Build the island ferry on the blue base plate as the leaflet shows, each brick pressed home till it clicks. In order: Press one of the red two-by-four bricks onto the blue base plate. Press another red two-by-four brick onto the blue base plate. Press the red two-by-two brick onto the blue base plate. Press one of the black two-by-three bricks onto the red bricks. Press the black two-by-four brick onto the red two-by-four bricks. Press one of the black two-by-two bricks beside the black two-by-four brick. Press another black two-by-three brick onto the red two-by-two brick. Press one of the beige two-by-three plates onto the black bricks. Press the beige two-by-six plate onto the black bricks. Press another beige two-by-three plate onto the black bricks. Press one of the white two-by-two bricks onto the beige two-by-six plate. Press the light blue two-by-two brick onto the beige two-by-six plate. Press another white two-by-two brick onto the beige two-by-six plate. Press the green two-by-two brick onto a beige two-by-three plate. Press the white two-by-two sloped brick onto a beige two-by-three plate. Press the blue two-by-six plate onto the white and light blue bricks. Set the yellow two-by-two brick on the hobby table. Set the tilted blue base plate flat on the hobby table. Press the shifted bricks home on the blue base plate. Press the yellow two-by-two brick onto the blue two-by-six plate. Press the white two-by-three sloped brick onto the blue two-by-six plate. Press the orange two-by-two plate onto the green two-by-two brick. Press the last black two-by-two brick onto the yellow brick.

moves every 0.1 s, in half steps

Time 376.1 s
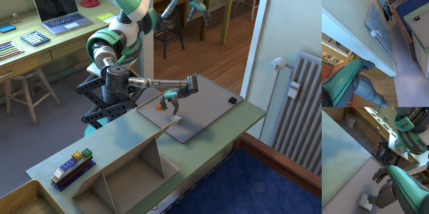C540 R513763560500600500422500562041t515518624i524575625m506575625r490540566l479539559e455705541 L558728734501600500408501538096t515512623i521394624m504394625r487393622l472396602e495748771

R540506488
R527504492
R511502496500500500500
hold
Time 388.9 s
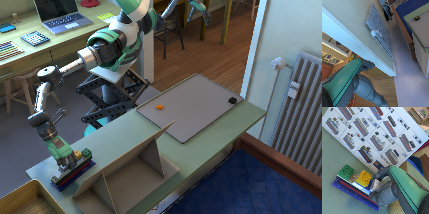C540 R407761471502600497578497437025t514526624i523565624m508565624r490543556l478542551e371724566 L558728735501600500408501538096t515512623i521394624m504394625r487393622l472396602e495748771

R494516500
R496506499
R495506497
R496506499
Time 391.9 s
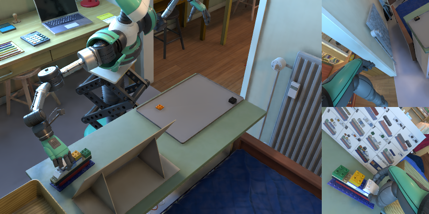C540 R404757468500600500578500438030t515522624i524566625m506568625r490540566l478539559e374721562 L558728734501600500408501538096t515512623i521394624m504394625r487393622l472396602e495748771

Rt504539485i498483494m499482493r500500497
Rt505541482i497478492m499481492l501500497
Rt505540482i497477491m499480491r500500497l500500498
Rr500500497l500500498
Rt505540482l500500498
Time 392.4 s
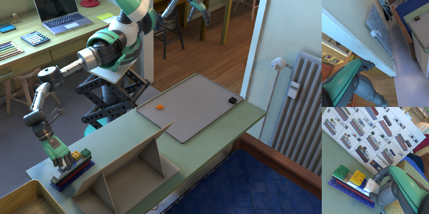C540 R404757468500600500578500438025t515526624i523566625m507566624r491540562l479540556e374721562 L558728734501600500408501538096t515512623i521394624m504394625r487393622l472396602e495748771

Rr499500497l501501498
R500500500
R498504501502500499500r500501497l500501498
R498508501
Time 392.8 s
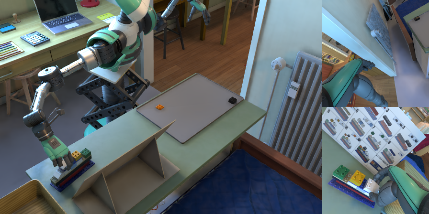C540 R404757468500600501578500438025t515526624i523566625m507566624r490541559l479541553e374721562 L558728734501600500408501538096t515512623i521394624m504394625r487393622l472396602e495748771

R496512501504500499500
R496516501r499501498l500501498
R496520501504500499500
R494524500504500499500
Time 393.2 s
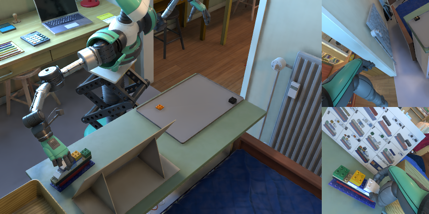C540 R404758468502600502578499437025t514526624i523566625m507566624r490542556l478542551e374721561 L558728735501600500408501538096t515512623i521394624m504394625r487393622l472396602e495748771

R494528500504500499500r500502499
R494526502504500499500
Rt506541481i498479492m498481492
hold
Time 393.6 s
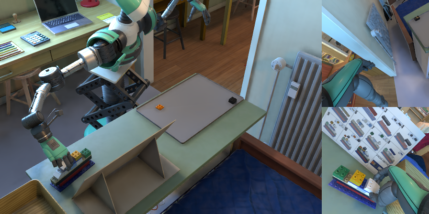C540 R404758468504600502578499437025t514526624i523566625m506566624r490543556l478542551e375722561 L558728735501600500408501538096t515512623i521394624m504394625r487393622l472396602e495748771

hold
R496514499
R498504499
hold
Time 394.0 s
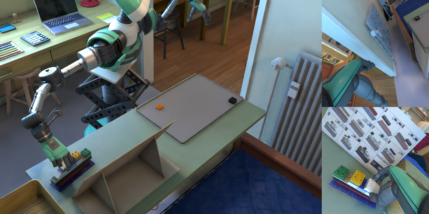C540 R404758468503600503578500438025t514526624i523566625m505566624r490543556l478542551e375721561 L558728734501600500408501538096t515512623i521394624m504394625r487393622l472396602e495748771

R498504501
R498504501
hold
Rt504532488i498484495m500485495
R500502500t501512498i500494499m500495499
R499498498t500499500i500501500m500501500
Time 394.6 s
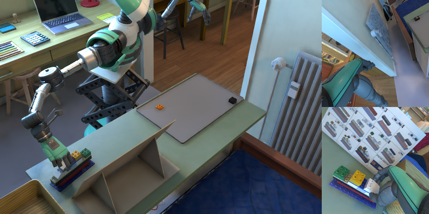C540 R404758468503600503578500438027t514525624i523566625m505567624r490543556l478542551e375721561 L558728734501600500408501538096t515512623i521394624m504394625r487393622l472396602e495748771

Rt500499500i500501500
Rt500499500i500502500m500502500
R501498502t500499500i500502500m500502500
R501494502t500494499i500506500m500506500r500499501l500499501
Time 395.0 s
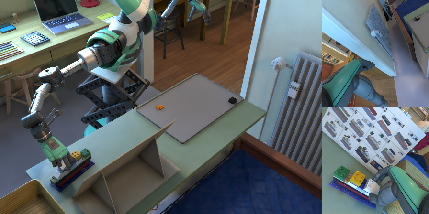C540 R404758468503600504578500437032t514522624i523569625m505569624r490543556l478542551e375721561 L558728734501600500408501538096t515512623i521394624m504394625r487393622l472396602e495748771

R500482500t501494499i500507500m501507500r500499502
R500470500t501497500i500504500m501505501r500498506l501498505
R500466500m501501501r500499504l500499504
R500468500i501500500r500497504l500499503
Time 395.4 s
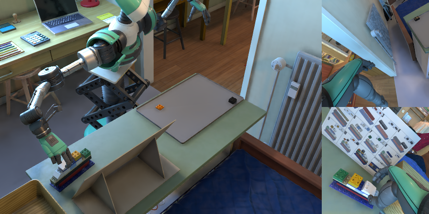C540 R404752468503600503578500438041t514518624i523574625m506575625r490541561l478540555e375719560 L558728734501600500408501538096t515512623i521394624m504394625r487393622l472396602e495748771

R500480500r500499505l501498503
Rt500501500l501499503
hold
hold
Rt500500501i499502501r500500501
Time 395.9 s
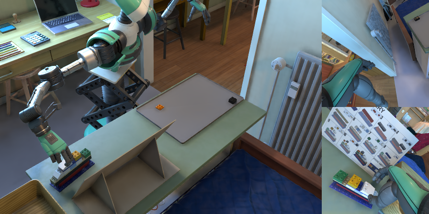C540 R404750468503600504578500438040t515519624i524574625m506574625r490540565l479539558e375719560 L558728734501600500408501538096t515512623i521394624m504394625r487393622l472396602e495748771

Rt500493502i498510502m499490495
Rt500482501i495520501m499478480l500500501
Rt501474499i495524499m500471461 L500500500
Rt501476497i494522497m501480456
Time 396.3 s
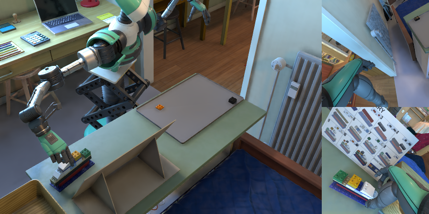C540 R404750468503600504578500438058t515499625i519597626m505547596r490540566l478539559e375719560 L558728734501600500408501538096t515512623i521394624m504394625r487393622l472396602e495748771

Ri495513497m501492470
Rm501498489
Rm500500496
Rt500499500
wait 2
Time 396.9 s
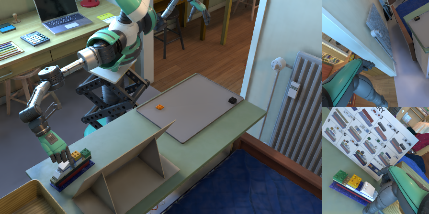C540 R404750468503600504578500438072t515488623i515606624m506543574r490540566l478539559e375719560 L558728734501600500408501538096t515512623i521394624m504394625r487393622l472396602e495748771

R507490508t499507502i500498501
R517482520t500513502i500492502
R536488543500498500500t500515500i500489502
R553498563500494500500t500511498i500488501
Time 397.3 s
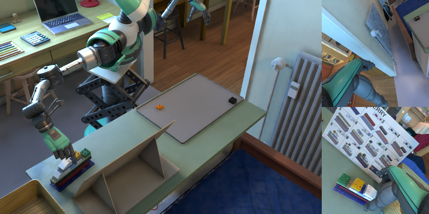C540 R408748473503600503578500438056t515500625i515598625m506543574r490540566l478539559e372719563 L558728734501600500408501538096t515512623i521394624m504394625r487393622l472396602e495748771

R563506577500486500500t500508494i500488495e474522537
R569508583500476500500t500509488i500490491
R569510581502468499500t501511484i501489484
R566512578502464499500t501510487i501490486
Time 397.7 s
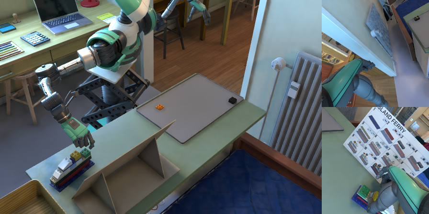C540 R422749490501600503587500451036t516512614i515583617m506543574r490540566l478539559e367723571 L558728734501600500408501538096t515512623i521394624m504394625r487393622l472396602e495748771

R565512576500462500500t501511493i501490491
R563510577500460500500t501510498i501490497
R563512577502460499500t501505499i501495499e502516501
R563512577501462498500t500501500i501495500
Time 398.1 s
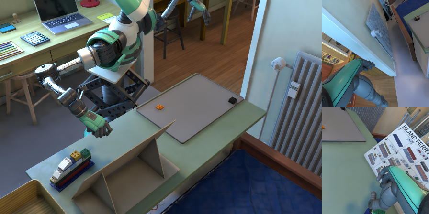C540 R436752506500600503597501477018t517524607i517571608m506543574r490540566l478539559e367725573 L558728734501600500408501538096t515512623i521394624m504394625r487393622l472396602e495748771

R563512575499462498500i501497500
R563510575500462500500i500497500
R563510575500462500500t500503500
R563510577502462499500t500502499i500497499e511506480
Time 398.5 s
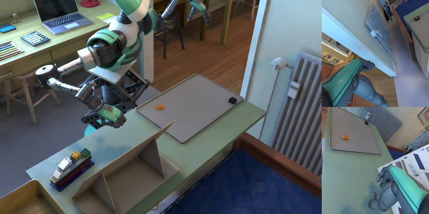C540 R450754522499600502600501505017t517523607i517568608m506543574r490540566l478539559e367725572 L558728734501600500408501538096t515512623i521394624m504394625r487393622l472396602e496748771

R563510575502462499500t501508497i502492497m500500498r500501498l501501498e516506476
R563510575499462498500t500500499i500499500m500501500r500501500l501500500e520500475
R563512575499462498500t501506499i501496499m500500499r500500499l500501499e524494468
R563510575499462498500t500498502i499505502m500500501r500500501l500500501e525492465
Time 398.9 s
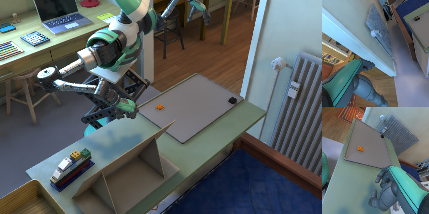C540 R463757538499600501594501533011t517528605i518564607m506544573r490541565l479539559e371726566 L558728734501600500408501538096t515512623i521394624m504394625r487393622l472396602e495748771

R563512575500462500500t500499501i499503501l500500501e533488457
R563510575499462498500r500500501e540488454
R563512575501462498500
R563508575501464498500
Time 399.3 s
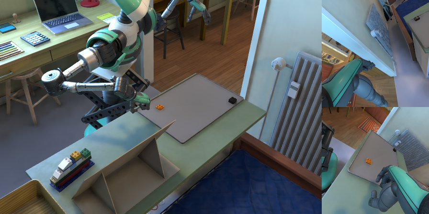C540 R477759555499600500581501559013t517527606i517567608m506544574r490541566l479539559e380723556 L558728734501600500407501538096t515512623i521394624m504394625r487393622l472396602e495748771

R564512579500466500500
R567512582499470498500
R566514578501480498500
R560514572501490498500
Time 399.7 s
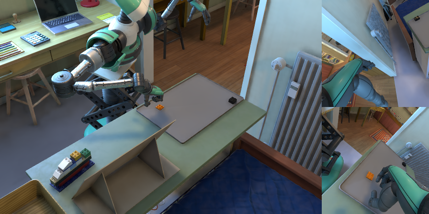C540 R491762572499600500566501575013t517527606i517567608m506544574r490540566l479539559e395716545 L558728734501600500408501538096t515512623i521394624m504394625r487393622l472396602e495748771

R550516560
R539516547
R523520527
R509520510
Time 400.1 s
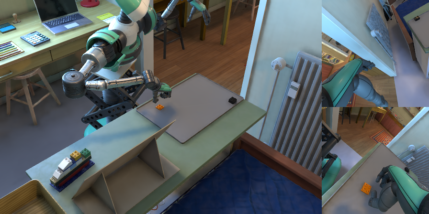C540 R500766582499600500565501576013t517527606i517567608m506544574r490540566l479539559e406712540 L558728734501600500408501538096t515512623i521394624m504394625r487393622l472396602e495748771

hold
R499502498
R499500498500500500500
R500500500
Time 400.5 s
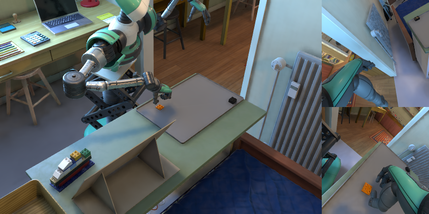C540 R500768582500600500565500576013t517527606i517567608m506544574r490540566l479539559e407713540 L558728734501600500408501538096t515512623i521394624m504394625r487393622l472396602e495748771

R500502500
R499514502
R499528502
R499538502
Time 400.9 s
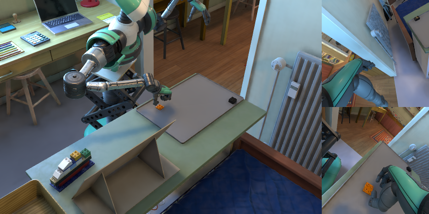C540 R500771583500600500565500576013t517527606i517567608m506544574r490540566l479539559e407713540 L558728734501600500408501538096t515512623i521394624m504394625r487393622l472396602e495748771

R497540503
R499530502
R500520500
R498512501
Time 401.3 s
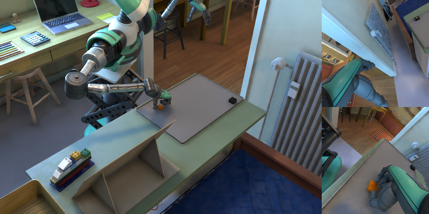C540 R500777583499600500565500576013t517527606i517567608m506544574r490540566l479539559e408713539 L558728734501600500408501538096t515512623i521394624m504394625r487393622l472396602e495748771

hold
R500500500
Rt500503500i500497500
Rt501505500i501495500
hold
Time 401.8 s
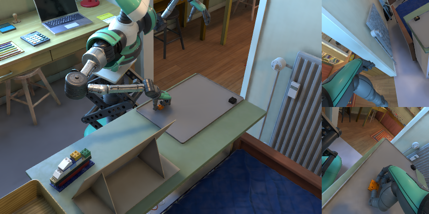C540 R500778583500600500565500576010t517529606i518565608m506544574r490540566l479539559e408713539 L558728734501600500408501538096t515512623i521394624m504394625r487393622l472396602e495748771

Rt500503500i500495500
Ri500498500
Rt500499499i500498499r500500499
Rt500502498i501496497m500500497r500500497l500500498
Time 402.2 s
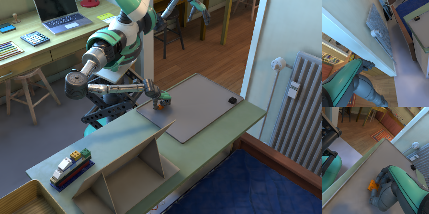C540 R500778583500600500565500576008t517530606i518562608m506543574r490540566l479539559e408713539 L558728734501600500408501538096t515512623i521394624m504394625r487393622l472396602e495748771

Rl501500497
Rt501505498i501495498m500500497r500500497
Rm500500497r500500497l501501497
Rt500504498m500500497r500500497
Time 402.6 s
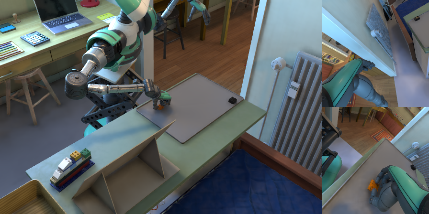C540 R500778583500600500565500576007t518531606i518562608m506544570r490540562l479540556e408713539 L558728734501600500408501538096t515512623i521394624m504394625r487393622l472396602e495748771

Rm500500497r500500497l500500498
Rm500500497r500500497l500500498
R500496500
R500482500m500500497r500501497l500501498
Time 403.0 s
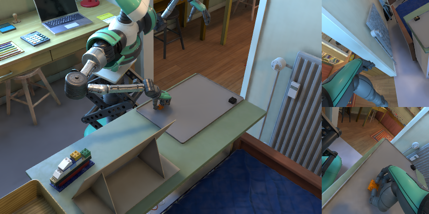C540 R500778583500600500565500576007t518531606i518562608m506544566r491540559l479540553e408713539 L558728734501600500408501538096t515512623i521394624m504394625r487393622l472396602e495748771

R498466499
R487450485
R473442466t500503498m500501498r499501499l500501499e455510518
R454450445e437520528
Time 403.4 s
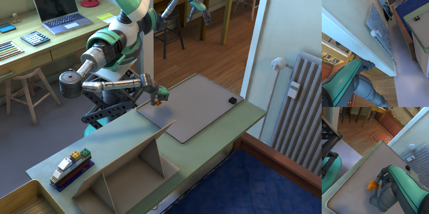C540 R496767578500600500565500576007t518531606i518562608m506544564r490542557l479541552e402714541 L558728734501600500408501538096t515512623i521394624m504394625r487393622l472396602e495748771

R440464428e427526535
R434474420m500501499r500501499l500501499e433528539
R431482417
R431486417
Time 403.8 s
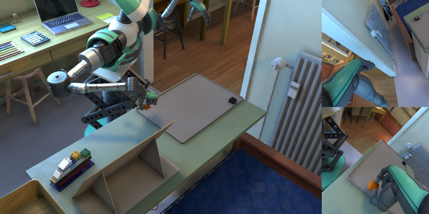C540 R481762561501600500565499576008t518531606i518562608m506545562r490542556l478542551e387720550 L558728734501600500408501538096t515512623i521394624m504394625r487393622l472396602e495748771

R431488417
R431488417499502502500e464518532
R433488418499508502500e471516528
R441492430499520502500e471514530
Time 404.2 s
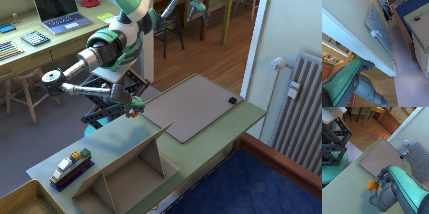C540 R467759544500600500569500573008t518531606i518562608m506545562r490543556l478542551e379723557 L558728734501600500408501538096t515512623i521394624m504394625r487393622l472396602e495748771

R453494441501532502500
R460492452500538500500
R464494457498538501500
R466494458498536501500
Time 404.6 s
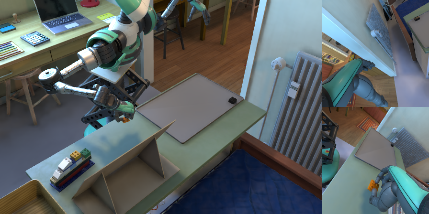C540 R458758534501600500586500552008t518531606i518562608m506545562r490543556l478542551e373725564 L558728734501600500408501538096t515512623i521394624m504394625r487393622l472396602e495748771

R467494460499536502500
R467494460500538500500e483508526
R467494460500538500500e485510526
R467492460500536500500
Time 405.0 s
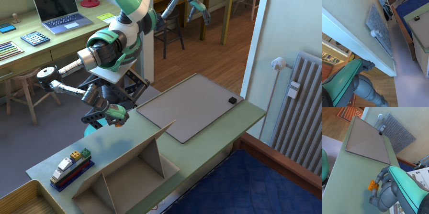C540 R451756525500600500597499526008t518531606i518562608m506545562r490543556l478542551e369727569 L558728734501600500408501538096t515512623i521394624m504394625r487393622l472396602e495748771

R465494461498536501500
R465494461498536501500
R466494458498536501500
R466494458500538500500
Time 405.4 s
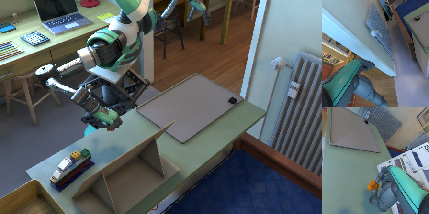C540 R444755516500600500600500499008t518531606i518562608m506545562r490543556l478542551e366726574 L558728734501600500408501538096t515512623i521394624m504394625r487393622l472396602e495748771

R467494460500538500500e492502515
R467492460498536501500e493500512
R467492460498536501500e495498510
R467494460498536501500
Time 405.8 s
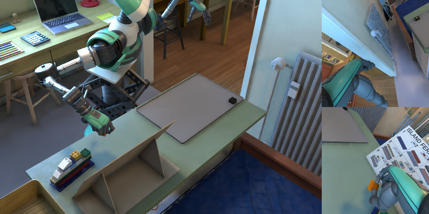C540 R436754507500600500596500471008t518531606i518562608m506545562r490543556l478542551e365726576 L558728734501600500408501538096t515512623i521394624m504394625r487393622l472396602e495748771

R467496460498536501500
R464494459498538501500
R462496457500536500500
R457498448500528500500
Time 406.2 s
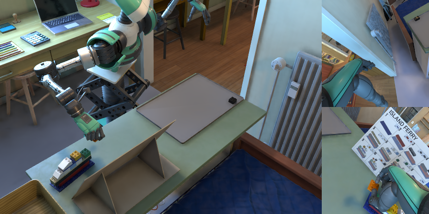C540 R428753498500600500585500447008t518531606i518562608m506545562r490543556l478542551e364724578 L558728734501600500408501538096t515512623i521394624m504394625r487393622l472396602e496748771

R453502443498520501500e507502488
R459512450498510501500
R470522465
R484524482
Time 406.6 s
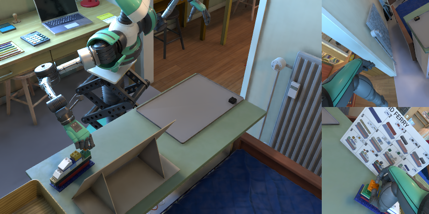C540 R421756488500600499581499442008t518531606i518562608m506545562r490543556l478542551e365724575 L558728734501600500408501538096t515512623i521394624m504394625r487393622l472396602e496748771

R494522495
R500512500
hold
hold
hold
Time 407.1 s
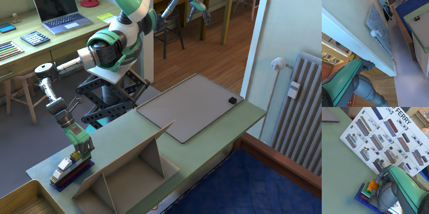C540 R420759488500600499581499442008t518531606i518562608m506545562r490543556l478542551e365725575 L558728734501600500408501538096t515512623i521394624m504394625r487393622l472396602e496748771

R498506501
R494512502
R496510501
R498506501
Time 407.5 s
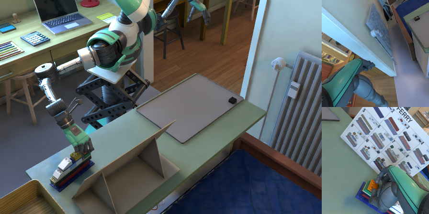C540 R420761488500600499581499442008t518531606i518562608m506545562r490543556l478542551e365725576 L558728734501600500408501538096t515512623i521394624m504394625r487393622l472396602e496748771

R500506500
R500506500
hold
hold
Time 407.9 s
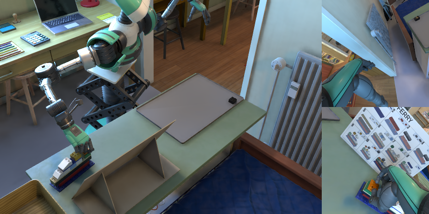C540 R420761488500600499581499442008t518531606i518563608m506545562r490543556l478542551e365725576 L558728734501600500408501538096t515512623i521394624m504394625r487393622l472396602e496748771

R500506500
R498510501500500500500
R498514501
R498518501500500500500
